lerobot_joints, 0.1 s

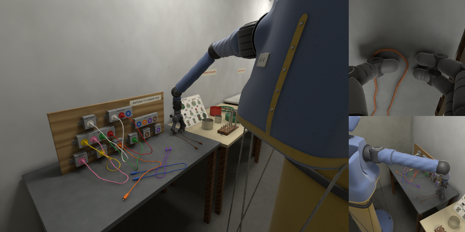R joints 77 97 -125 87 -45 6 -140, 285 -896 2, -4 5 -100, -76 -65 0, 25, tips 0 -25 158, 15 24 159, -15 22 160. Torso joints 883. Base. Camera 501 461 610, -13 -94 -31, -99 13 0
{"j1.pos": 76.9, "j2.pos": 97.3, "j3.pos": -124.7, "j4.pos": 87.2, "j5.pos": -44.9, "j6.pos": 5.7, "j7.pos": -139.5, "grip.pos": 16, "thumb_x.pos": 0.0, "thumb_y.pos": -24.8, "thumb_z.pos": 158.3, "index_x.pos": 15.2, "index_y.pos": 23.9, "index_z.pos": 158.9, "middle_x.pos": -15.2, "middle_y.pos": 21.5, "middle_z.pos": 160.4, "t1.pos": 882.6, "forward.pos": 0.0, "left.pos": 0.0, "turn_left.pos": 0.0}

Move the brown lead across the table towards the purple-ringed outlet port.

{"j1.pos": 77.0, "j2.pos": 98.1, "j3.pos": -123.3, "j4.pos": 87.8, "j5.pos": -46.6, "j6.pos": 5.5, "j7.pos": -139.9, "grip.pos": 18, "thumb_x.pos": 0.0, "thumb_y.pos": -24.1, "thumb_z.pos": 158.8, "index_x.pos": 15.2, "index_y.pos": 26.3, "index_z.pos": 160.9, "middle_x.pos": -15.2, "middle_y.pos": 20.6, "middle_z.pos": 160.0, "t1.pos": 882.6, "forward.pos": -0.1, "left.pos": 0.0, "turn_left.pos": 0.0}
